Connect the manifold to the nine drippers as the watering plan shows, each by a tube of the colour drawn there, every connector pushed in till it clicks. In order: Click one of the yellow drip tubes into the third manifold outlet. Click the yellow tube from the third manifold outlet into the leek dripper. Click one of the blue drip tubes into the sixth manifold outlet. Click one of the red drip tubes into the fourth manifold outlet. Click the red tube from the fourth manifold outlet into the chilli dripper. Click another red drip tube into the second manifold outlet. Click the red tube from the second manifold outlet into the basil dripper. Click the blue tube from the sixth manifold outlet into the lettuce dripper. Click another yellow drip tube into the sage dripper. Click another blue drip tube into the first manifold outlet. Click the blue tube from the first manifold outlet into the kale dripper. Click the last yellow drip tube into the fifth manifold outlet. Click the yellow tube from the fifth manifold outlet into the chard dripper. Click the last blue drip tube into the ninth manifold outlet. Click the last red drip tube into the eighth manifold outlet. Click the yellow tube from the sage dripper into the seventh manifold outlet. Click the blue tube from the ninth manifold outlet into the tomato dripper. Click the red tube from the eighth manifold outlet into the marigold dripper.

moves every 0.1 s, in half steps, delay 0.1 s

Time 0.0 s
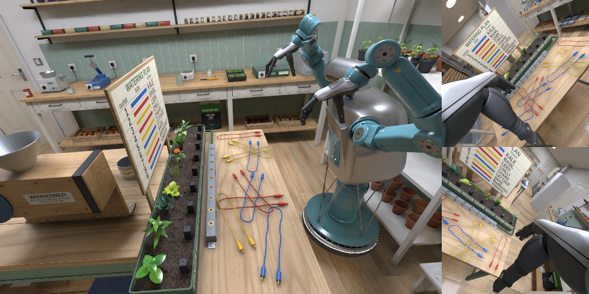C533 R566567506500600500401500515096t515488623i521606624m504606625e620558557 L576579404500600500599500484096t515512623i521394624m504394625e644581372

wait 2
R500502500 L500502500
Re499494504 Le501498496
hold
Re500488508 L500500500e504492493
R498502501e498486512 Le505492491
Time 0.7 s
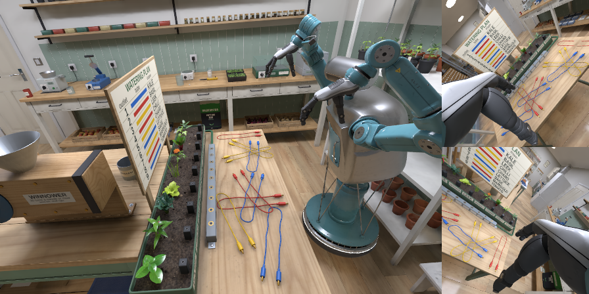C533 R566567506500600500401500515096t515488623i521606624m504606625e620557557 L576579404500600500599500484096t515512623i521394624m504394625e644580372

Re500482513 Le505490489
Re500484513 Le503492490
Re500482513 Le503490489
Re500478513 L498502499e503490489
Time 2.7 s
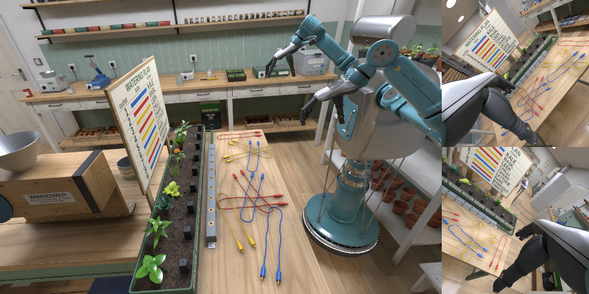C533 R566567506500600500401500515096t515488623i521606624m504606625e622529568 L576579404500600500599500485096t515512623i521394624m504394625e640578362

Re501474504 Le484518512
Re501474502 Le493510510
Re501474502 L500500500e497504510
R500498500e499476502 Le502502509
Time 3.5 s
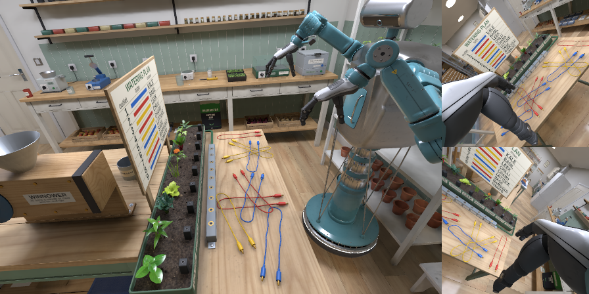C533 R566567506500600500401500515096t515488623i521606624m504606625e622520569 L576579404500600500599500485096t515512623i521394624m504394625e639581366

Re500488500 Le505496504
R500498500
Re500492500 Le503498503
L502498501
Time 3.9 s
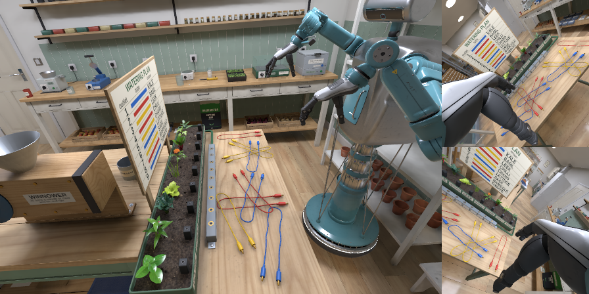C533 R566567506500600500401500515096t515488623i521606624m504606625e622517569 L576579404500600500599500485096t515512623i521394624m504394625e640581367

hold
hold
hold
hold
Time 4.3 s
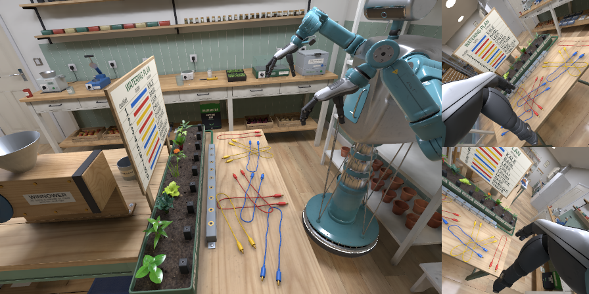C533 R566567506500600500401500515096t515488623i521606624m504606625e622517569 L576579404500600500599500485096t515512623i521394624m504394625e641581367

hold
B501501501
B506506502
B514512505
B521519508
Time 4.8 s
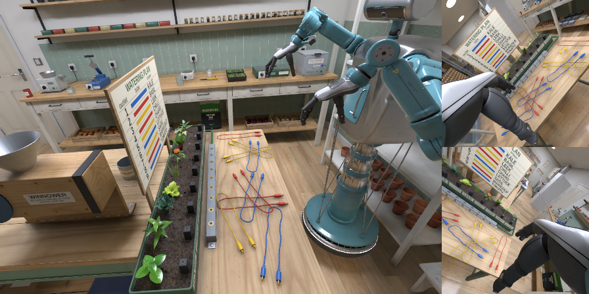C533 R565567505500600500401500515096t515488623i521606624m504606625e620517568 L576579403500600499599500485096t515512623i521394624m504394625e640581366

B528526511
B534532513
B539536515
B542540516
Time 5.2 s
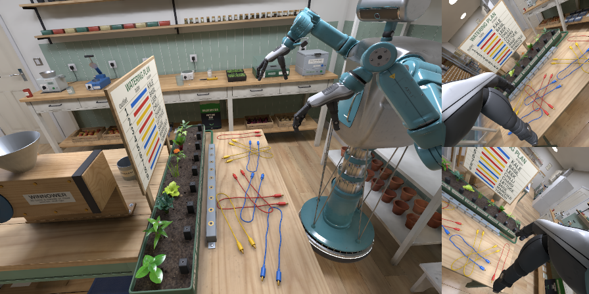C533 R552567492500600500401500512096t515488623i521606624m504606625e605517557 L565579391500600500599500488096t515512623i521394624m504394625e631581356

B545542517
B547544518
B548545519
B548545519
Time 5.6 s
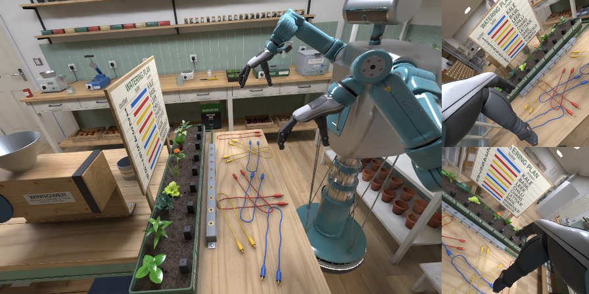C533 R529567469500600500400500507096t515488623i521606624m504606625e579517537 L548579369500600500600500493096t515512623i521394624m504394625e616581338

B547544518
B544541517
B540537516
B535533514
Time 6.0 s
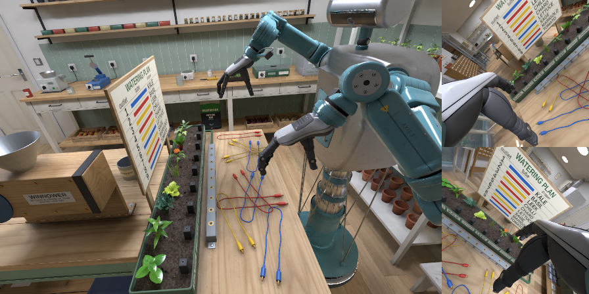C533 R507567444500600500400500501096t515488623i521606624m504606625e553517514 L532579344500600500600500499096t515512623i521394624m504394625e601581317

B529528511
B523522509
B517515507
B510508504
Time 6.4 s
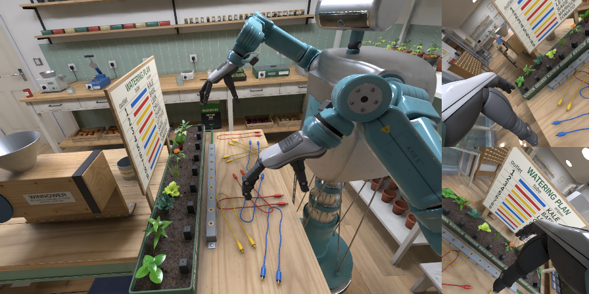C533 R493567426500600500400500497096t515488623i521606624m504606625e537517499 L522579328500600500600500503096t515512623i521394624m504394625e592581304

hold
hold
hold
hold
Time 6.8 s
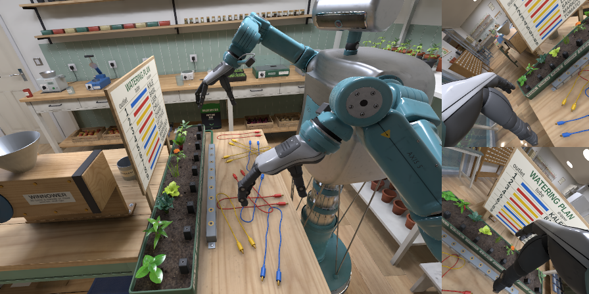C533 R491567424500600500400500497096t515488623i521606624m504606625e534517496 L521579326500600500600500503096t515512623i521394624m504394625e591581302

hold
E495502
E474509
E444518
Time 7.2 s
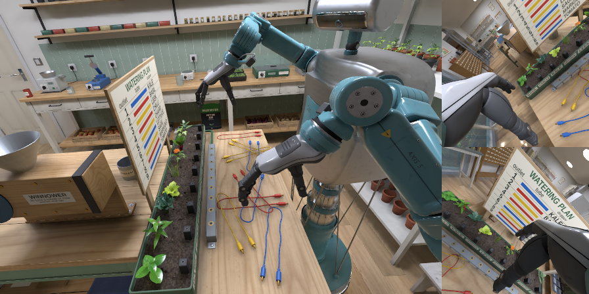C533 R491567424500600500400500497096t515488623i521606624m504606625e534517496 L521579325500600500600500503096t515512623i521394624m504394625e591581302

E420526
E413528
E428523
hold
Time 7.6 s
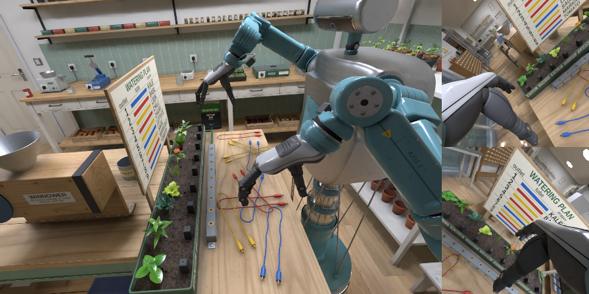C533 R491567424500600500400500497096t515488623i521606624m504606625e534517496 L521579325500600500600500503096t515512623i521394624m504394625e591581302

hold
hold
hold
hold
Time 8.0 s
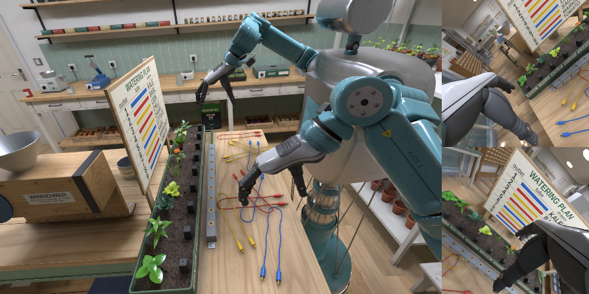C533 R491567424500600500400500497096t515488623i521606624m504606625e534517496 L521579325500600500600500503096t515512623i521394624m504394625e591581302

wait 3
Li499500500m500513500
Li496500500m500539491
Li495500500m501556468
Li496500500m502545454
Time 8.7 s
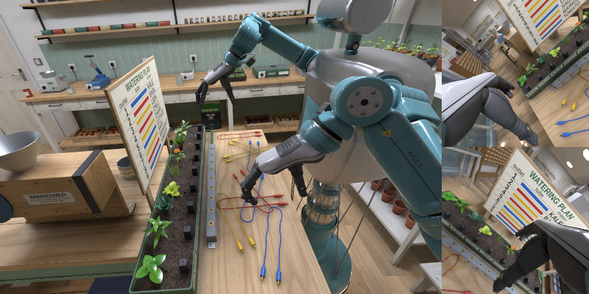C533 R491567424500600500400500497096t515488623i521606624m504606625e534517496 L521579325500600500600500503088t515512623i519395624m504423621e591581302

Lm502521461
hold
hold
hold
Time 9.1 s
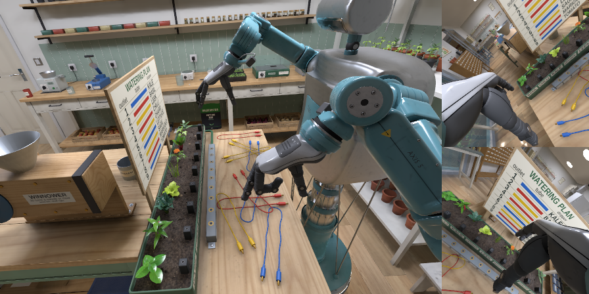C533 R491567424500600500400500497096t515488623i521606624m504606625e534517496 L521579325500600500600500503071t515512623i516395624m506456575e591581302

hold
Ri498500500m500487500
Ri496500500m500461491
Ri495500500m501444468
Rm502455454
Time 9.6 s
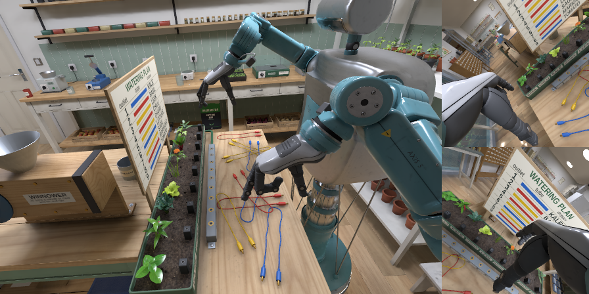C533 R491567424500600500400500497088t515488623i518605624m504577621e534517496 L521579325500600500600500503071t515512623i516395624m506456575e591581302

Ri498500500m502479461
Rm501495480
hold
hold
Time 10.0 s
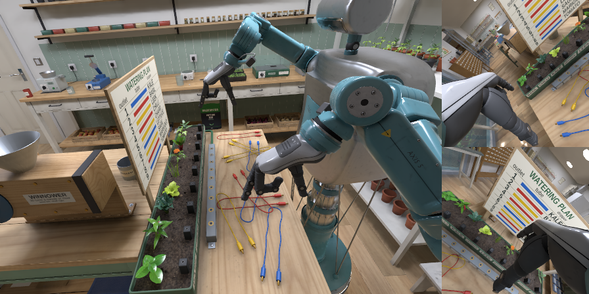C533 R491567424500600500400500497072t515488623i516605624m506544575e534517496 L521579325500600500600500503071t515512623i516395624m506456575e591581302

R493502518t500504501i500496501 L488510508t500496501i499509501e506488494
R484508541t500510501i500490501 L477524519t500490501i499515501e510476490
R481520571500500502500t500512501i500488501 L471548535494496500500t500488501i500515496e504484494
R484530593500500506500t500512499i500487495 L468570547490492502500t500488499i500513489
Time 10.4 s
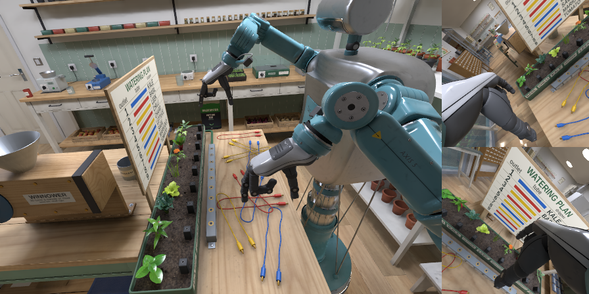C533 R489568429500600500400500497060t515495624i516597625m506544575e534517500 L518583328500600499600500504058t515505624i515407625m506456575e592578300

R488542612500500510500t500511494i500487488 L472590557484486501500t500489494i501513483
R493550622500500512500t500512487i501487483e526530611 L478604561478482503500t500488487i501511488
R499556624499500514500t501511484i501490488e538536616 L484610561474480503500t500489484i501510494
R505558622499500514500t501509488i501490494e546544612 L488614560474480503500t500491488i501509499
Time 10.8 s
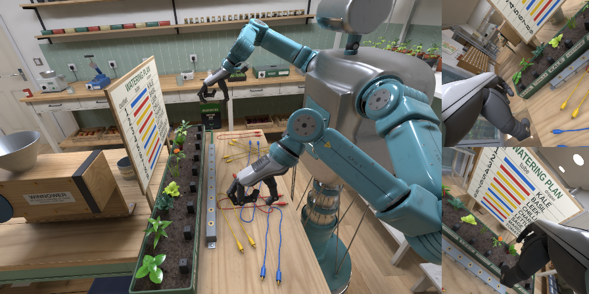C533 R487578454492600500400492497034t516512615i516579610m506544575e537522522 L512603339500599485599502515033t516489615i516424608m506456575e587582303

R509560620499500516500t501511494i501490499e554554606 L494616554472480503500t501489494i501511500
R511562621501500516500t500510498i500495500e564562602 L500618548472478503500t502490498i501505500
R518566619501500516500i500495500e576568597 L504620542472478503500t502489499i501504499
R522570615499502516500t500501499i500498499m500500499 L507620536472480503500
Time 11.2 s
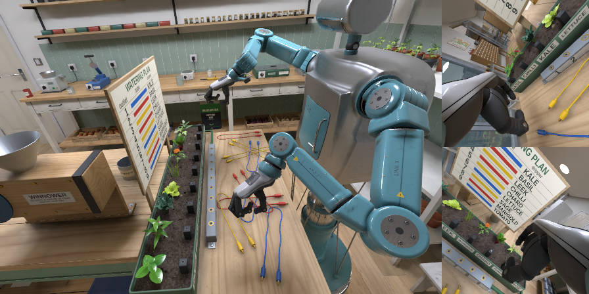C533 R489591480480598499402480496017t517524607i517569608m506544575e549534545 L511627350502594467595508530015t517476607i518434608m506456575e578599315

R524574611499502516500t500505498i502490496m500500497 L507614526478484503500t499502500i500504499m500500499
R528578607499500516500t500498500i500499500m500500499 L507600516482488501500t500496497i502511495m500500497
R531578591499500514500t501502500m500500501 L508576506488492502500t500499500i500500501m499500500
R531576573500500512500t501507498i501495498m500499500 L504552502494496502500t500497501m500500501
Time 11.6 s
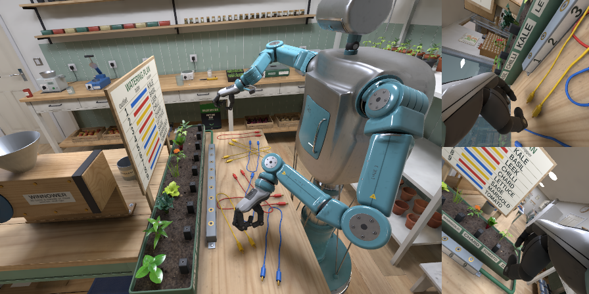C533 R494607503469595499405469497013t517526606i518564607m506544573e570550562 L513650354506588453591515539006t517471605i519442605m506456573e577611327

R524564547t500501501i500501501m500500501 L502528500
R515550525502500504500t500499501 Li499498500
R506528510
hold
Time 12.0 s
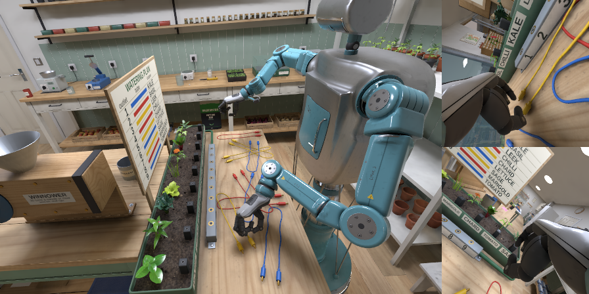C533 R499619511464593499407464497011t517528606i518565608m506543574e583558566 L513655354506587451590516539008t517469607i518437608m506456574e578614330

R500500500
hold
L500502498
L500506496
L502512494
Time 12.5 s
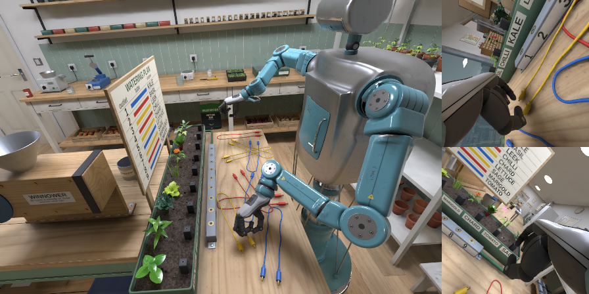C533 R499620512464593499407464497012t517528606i518566608m506544574e583558566 L513655354506587452591516539008t517469607i518437608m506456574e578614330

L502524494
L500532496500502498500
L500530500
L500522502
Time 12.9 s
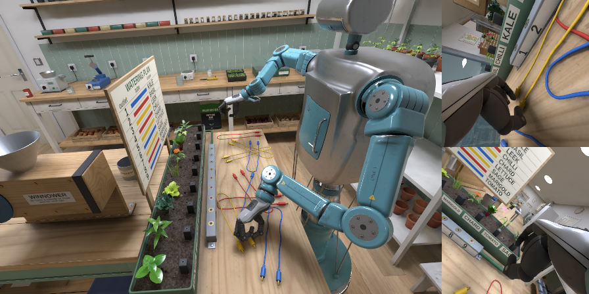C533 R499620512464593499407464497012t517528606i518566608m506544574e583558566 L513661353506587451591515539008t517469607i518437608m506456574e580614330

hold
L500504500t500497499i500502500
Lt500495499i500505500
L500500498
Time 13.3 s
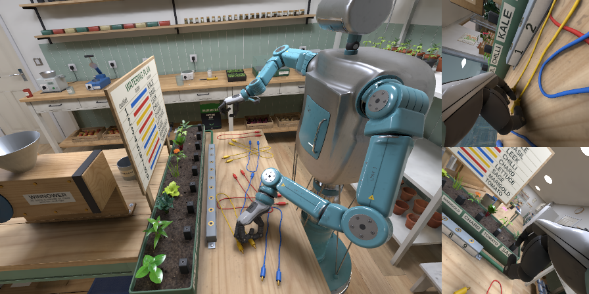C533 R499620512464593499407464497012t517528606i518566608m506544574e583558566 L513663353506587451591515539006t517468606i518438608m506456574e580615331

Li501505500
Lt501500499i501503499
Lt502492495i502509494m500500497
Lt502485491i503515490
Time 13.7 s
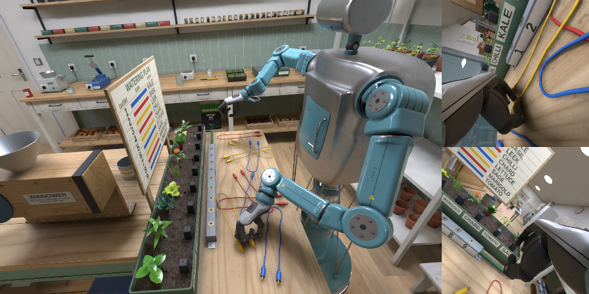C533 R499620512464593499407464497012t517528606i518566608m506544574e583558566 L513663353506587451591515539002t518466606i519441608m506456574e580615330

Lt502482490i503516489m500500497
Lt502481489i504518489m500500497
L500496500t502478486i504520486m500500497
L498482500502500502500t503475483i505522484m500500497
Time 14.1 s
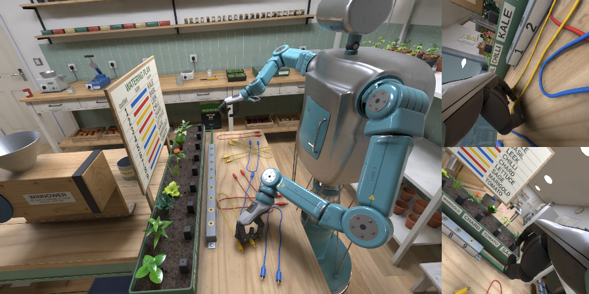C533 R499620512464593499407464497012t517528606i518566608m506544574e583558566 L513662353506587451591515539002t518466606i518442608m507456569e580615330

L494462504504498504500t503474482i505523483m500500497
L487442516515490515500m500500497
L479430525527484529500m500500497
L473434537535478537500e496506510
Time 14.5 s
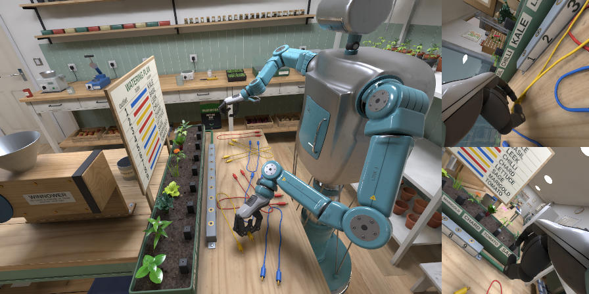C533 R499620512464593499407464497012t517528606i518566608m506544574e583558566 L511653355501591459588519544001t518466607i519442608m507456566e580614330

L464442547540476544500m500499498e493512522
L458452550542474548500
L460464553544474548500
L460474555544474548500
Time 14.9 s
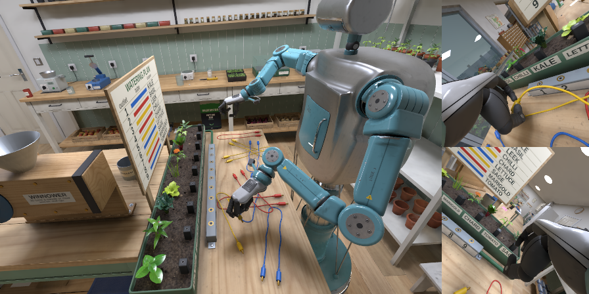C533 R499620512464593499407464497012t517528606i518566608m506544574e583558566 L502642366475596485570528566002t518465607i519442608m507455564e579617334

L460482557544474548500
L458488556544474548500e504528556
L456496560544474548500e502524560
L454502564542474548500e501522570
